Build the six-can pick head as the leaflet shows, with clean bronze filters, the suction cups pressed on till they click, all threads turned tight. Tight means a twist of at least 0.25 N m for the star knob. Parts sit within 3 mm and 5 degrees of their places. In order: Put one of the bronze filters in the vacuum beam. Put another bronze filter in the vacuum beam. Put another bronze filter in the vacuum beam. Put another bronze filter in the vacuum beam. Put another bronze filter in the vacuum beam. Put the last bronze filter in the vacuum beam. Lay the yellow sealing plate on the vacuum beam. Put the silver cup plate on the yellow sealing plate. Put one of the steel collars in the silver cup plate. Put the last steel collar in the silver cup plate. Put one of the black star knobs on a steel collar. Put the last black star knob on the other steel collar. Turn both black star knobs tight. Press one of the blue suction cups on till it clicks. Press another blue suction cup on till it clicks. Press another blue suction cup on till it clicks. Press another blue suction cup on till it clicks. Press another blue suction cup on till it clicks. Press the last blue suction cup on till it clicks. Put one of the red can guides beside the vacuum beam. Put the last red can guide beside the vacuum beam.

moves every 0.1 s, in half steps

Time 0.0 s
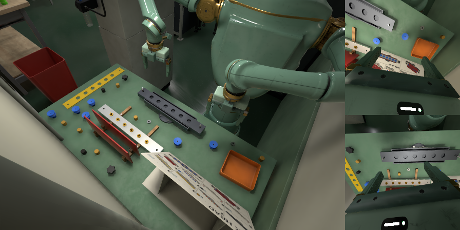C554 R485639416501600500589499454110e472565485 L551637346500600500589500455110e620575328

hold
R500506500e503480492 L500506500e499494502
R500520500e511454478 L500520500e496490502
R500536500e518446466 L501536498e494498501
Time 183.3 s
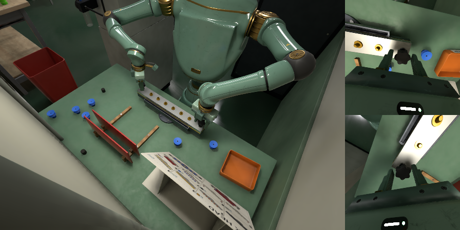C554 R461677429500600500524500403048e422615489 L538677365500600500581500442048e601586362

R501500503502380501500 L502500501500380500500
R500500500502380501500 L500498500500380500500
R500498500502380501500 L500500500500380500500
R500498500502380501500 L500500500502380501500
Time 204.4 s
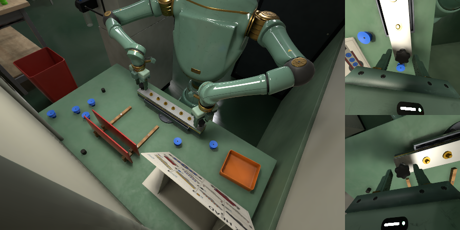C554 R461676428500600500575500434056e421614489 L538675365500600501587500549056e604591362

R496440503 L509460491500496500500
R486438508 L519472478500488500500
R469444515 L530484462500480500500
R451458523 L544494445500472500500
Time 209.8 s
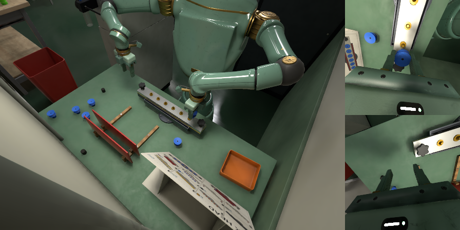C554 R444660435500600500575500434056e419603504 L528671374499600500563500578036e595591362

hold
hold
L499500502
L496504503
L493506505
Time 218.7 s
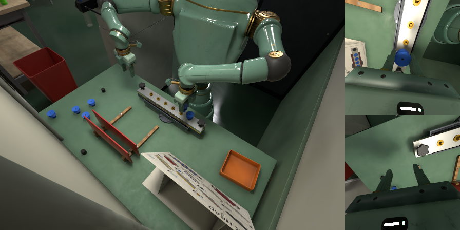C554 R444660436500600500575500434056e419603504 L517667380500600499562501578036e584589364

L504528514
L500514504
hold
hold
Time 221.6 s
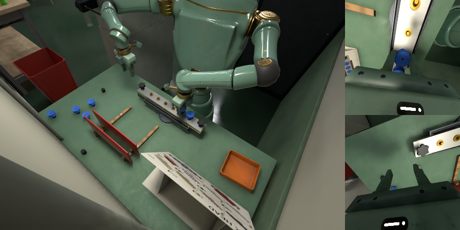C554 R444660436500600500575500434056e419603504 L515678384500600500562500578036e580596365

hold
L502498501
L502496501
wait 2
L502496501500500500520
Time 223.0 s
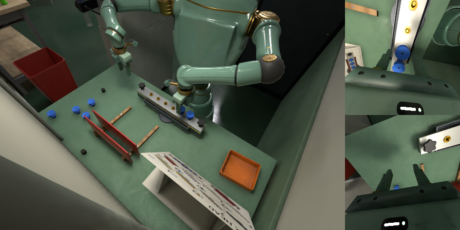C554 R439660438500600500575500434056e419602508 L516672384500600500563500578056e581592365

R455498519 L533458486
R469500515 L555462476
R484500507 L576468467
R496498503 L588476462
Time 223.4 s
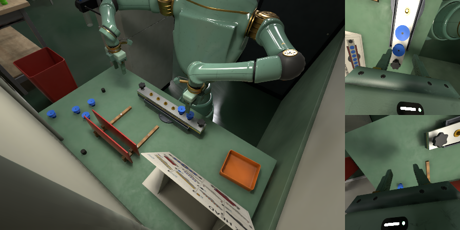C554 R432660441500600500575500434056e420601513 L528663378499600500563501578056e593586363

L594480458
L594484458501500498500
L589488463
L580490467
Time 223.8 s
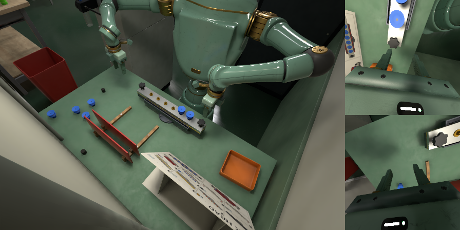C554 R432660441500600500575500434056e420601513 L547660370499600500563500578056e614583363

L561492472
L543496480
L521498491
hold
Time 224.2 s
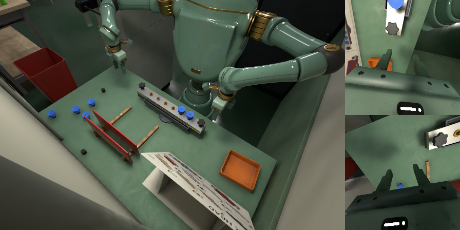C554 R432660441500600500575500434056e420601513 L555659366500600500563500578056e624583366

hold
B500500501
B500496508
B500488520
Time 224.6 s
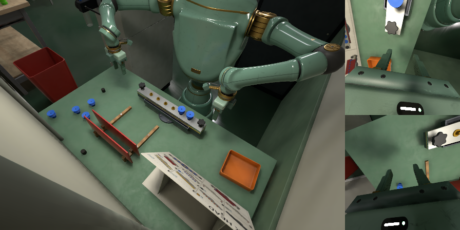C554 R432659439500600500576500435056e419601512 L556659366500600500561500579056e624582366

B501479534
B501472547
B502466560
B502461567
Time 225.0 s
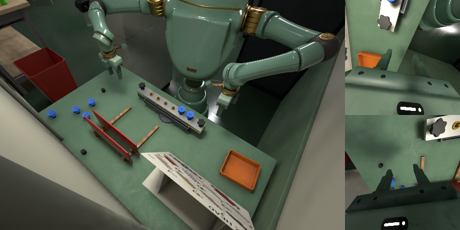C554 R428660427500600500585500447056e406601499 L561659373500600500549500587056e628582381

B503457574
B503456576
B503457575
B502458572
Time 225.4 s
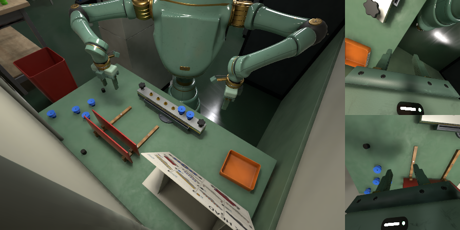C554 R425660408500600500594500467056e389601473 L567659384500600500529500596056e631583406

B502463563
B502468554
B501476542
B500484527
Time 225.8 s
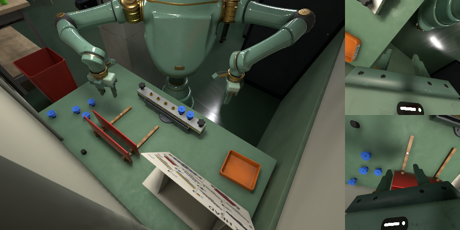C554 R426660396500600500598500479056e380601452 L569659391500600500516500599056e630583425

B500492513
hold
hold
hold
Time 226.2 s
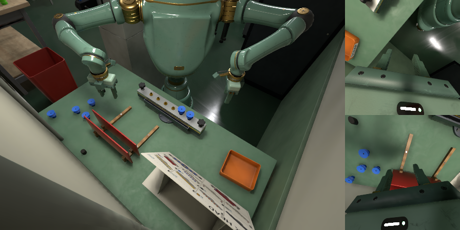C554 R426660393500600500598500482056e379601449 L570659392500600500513500599056e629582427

hold
R481510499500496500500
R461522497500492500500
R439534494500488500500
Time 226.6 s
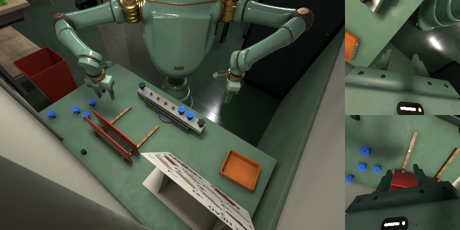C554 R421663393500600500599500485056e378601451 L570659392500600500514500599056e629582427

R420544493500484500500
R409552490500480500500
R404556491498478501500
R404558491498480501500
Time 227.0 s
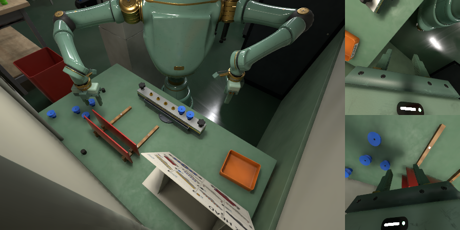C554 R402674391500600500600500500056e377602456 L570659392500600500514500599056e629583427

R407558491498480501500
R422550492498484501500
R441544495498488501500
R468536497
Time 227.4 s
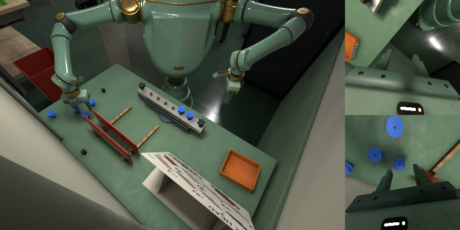C554 R387685390501600500599499510056e377604457 L570659392500600500514500599056e629582427

R488530500501496502500
R497516499
hold
hold
hold
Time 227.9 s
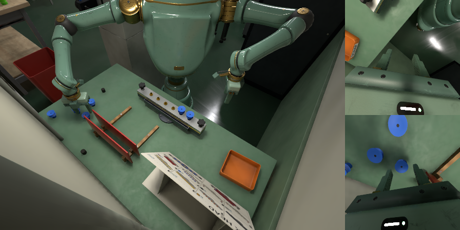C554 R387688389500600500599500511056e377605456 L570659392500600500514500599056e629582427

hold
hold
R502500499
hold
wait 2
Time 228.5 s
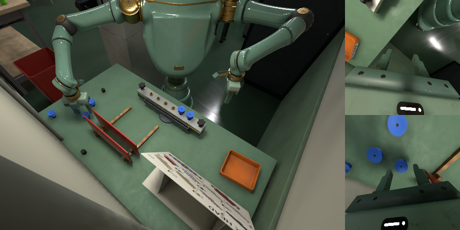C554 R387688389500600500599500511056e377605456 L570659392500600500514500599056e629582427

R498512501
R497526499
R497538499498500501500
R496542500
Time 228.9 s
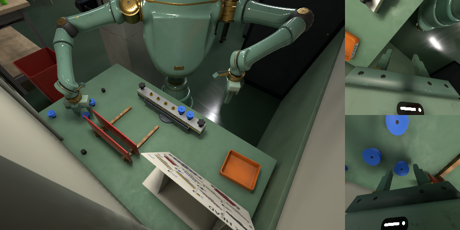C554 R386694389500600500599500511056e378607455 L570659392500600500514500599056e629582427

R497536502
R498526501
R498514501
hold
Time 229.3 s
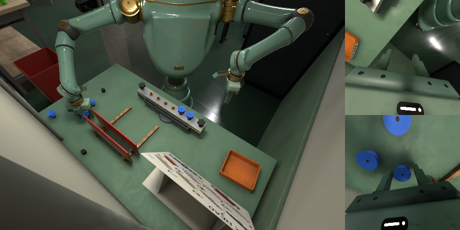C554 R386699389500600500599500511056e379610453 L570659392500600500514500599056e629582427

R500498500
hold
R500498500500502500460
R500500500500502500460
R500500500500500500460
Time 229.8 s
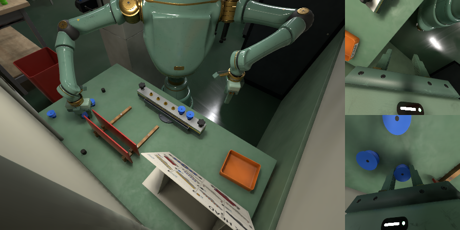C554 R386699389500600500599500510036e379610453 L570659392500600500514500599056e629582427

R501500502500500500490
R501496502500500500490
R503480501500500500490
R509462499
R529446502
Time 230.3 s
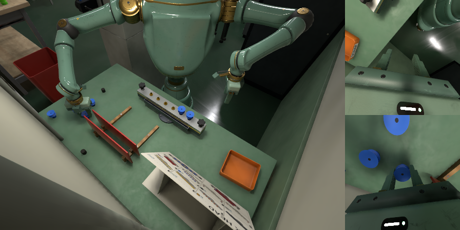C554 R387695389500600500599500510036e378608454 L570659392500600500514500599056e629583427

R552442502
R579448501
R598460501
R607472501
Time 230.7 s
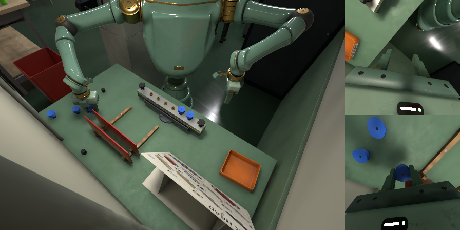C554 R401684389499600499599501510036e378606454 L570659392500600500514500599056e629582427

R611478500e512506465
R611482500501498497500
R610482499499496498500
R609484501500494500500
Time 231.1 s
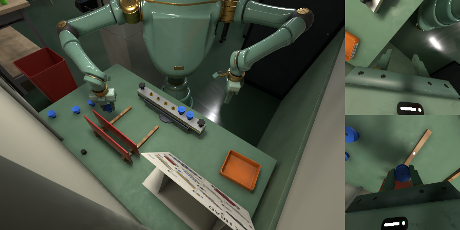C554 R424680389500600499599500512036e381608446 L570659392500600500514500599056e629583427

R611482500500494500500
R609484501502492499500
R608482500501492497500
R609482501499490498500
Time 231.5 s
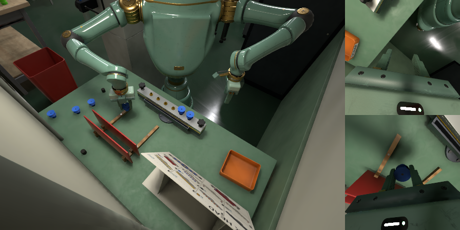C554 R447677389500600500599500517036e390612432 L570659392500600500514500599056e629583427

R609482501500490500500
R611482500500488500500
R609484501500490500500
R609484501499490498500
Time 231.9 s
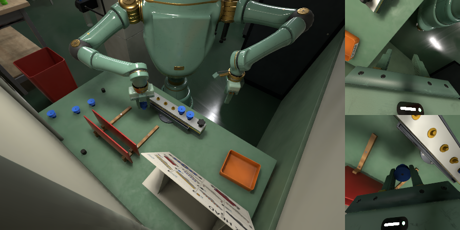C554 R470673389500600500597500524036e404614418 L570659392500600500514500599056e629583427

R609482501499490498500
R611484500499490498500
R608486500500490500500
R596490502500490500500
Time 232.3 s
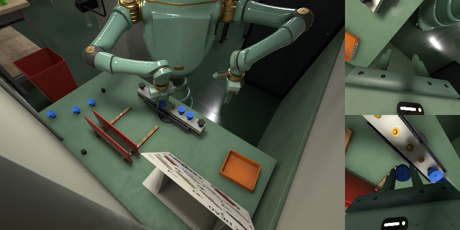C554 R493670389499600500595501531036e423613406 L570659392500600500514500599056e629583427

R582494501499492498500
R554502501499494498500
R529510502
R510510501
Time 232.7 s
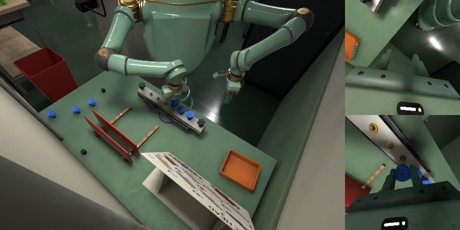C554 R506670390500600500593500536036e434613402 L570659392500600500514500599056e629583427

hold
hold
hold
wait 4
R499502503
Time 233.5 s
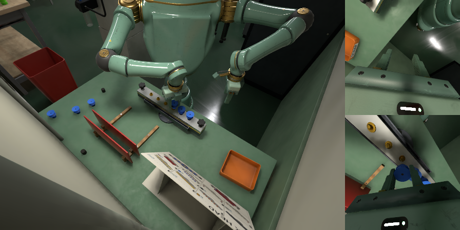C554 R506671389500600499593500536036e434613402 L570659392500600500514500599056e629583427

R500504507
R497506511
R497506511
R498506508
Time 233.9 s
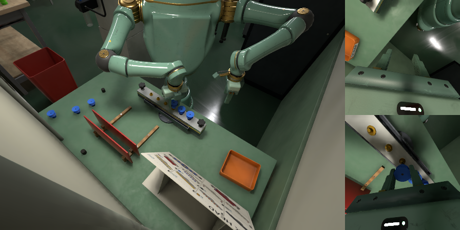C554 R506672391500600499593500536036e434614403 L570659392500600500514500599056e629583427

R498506508
R499506510
R499506510
R498508508
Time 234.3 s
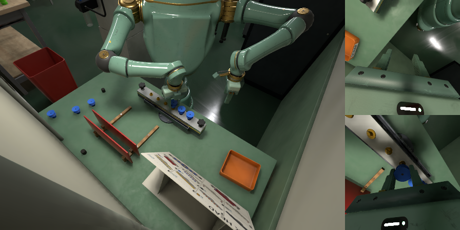C554 R505674393500600499593500535036e433615403 L570659392500600500514500599056e629583427

R499510505
R499510503e499514505
R499510503
R499510503
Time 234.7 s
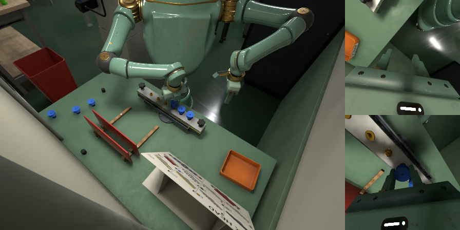C554 R505676393500600499593500535036e433617404 L570659392500600500514500599056e629582427

R500510500
R500510500
R500510500
R499512503
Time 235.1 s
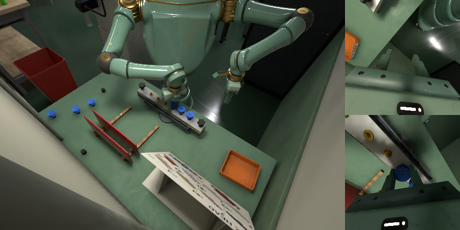C554 R505678393500600499593500536036e433618404 L570659393500600500514500599056e629582427

R498518501
R498522501
R499524503
R500500500
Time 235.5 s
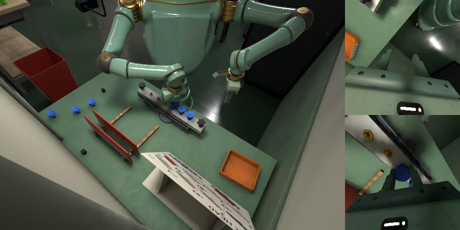C554 R505678393500600499593500535036e433619405 L570659393500600500514500599056e629582427

hold
hold
hold
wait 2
R499498503
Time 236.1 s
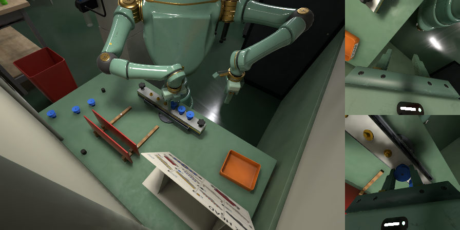C554 R505678393500600499593500535036e433618404 L570659392500600500514500599056e629582427

R499496503
hold
hold
R499498503
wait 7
R499498503500500500520
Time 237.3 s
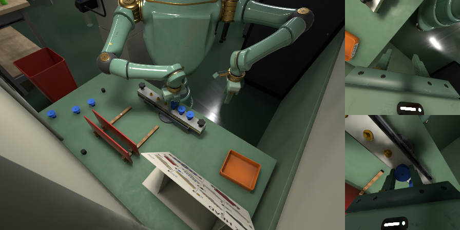C554 R505678393500600499594500535036e433618404 L570659392500600500514500599056e629582427

hold
hold
R500500500
hold
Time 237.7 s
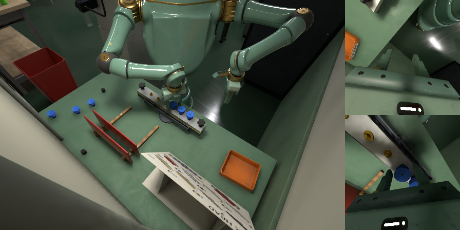C554 R505678394500600499594500535056e433618404 L570659392500600500514500599056e629582427

R500488500
R500466500
R498450501
R499442503
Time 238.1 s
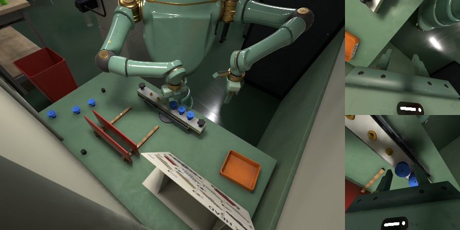C554 R505672393500600499594500535056e433614403 L570659392500600500514500599056e629582427

R488450503
R472466504
R445482509
R419492512
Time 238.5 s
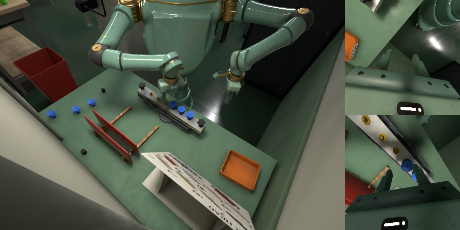C554 R499664394500600499594500535056e427608404 L570659392500600500514500599056e629582427

R402498515e410504540
R396502516
R392502516501498502500
R391500515
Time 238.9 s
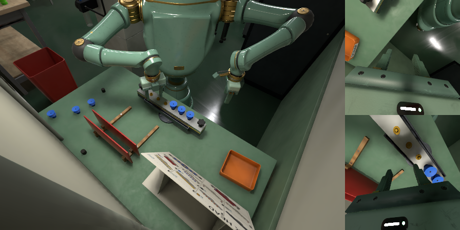C554 R478664397501600499593500536056e407608414 L570659392500600500514500599056e629582427

R392500516
R390500517
R393500518
R391500519503500501500
